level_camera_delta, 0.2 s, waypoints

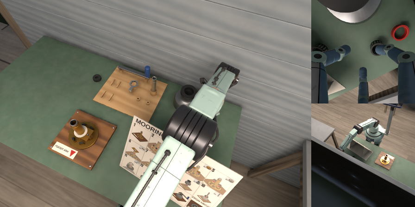R 276 753 429, -1 100 0, 100 1 -4, 56, tips 0 -36 147, 31 18 147, -32 18 147. Base. Camera 867, 3 86 51, 100 -4 0

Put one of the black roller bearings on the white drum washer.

R545523500501510499501t500500500i500501500m500500500 B500500500
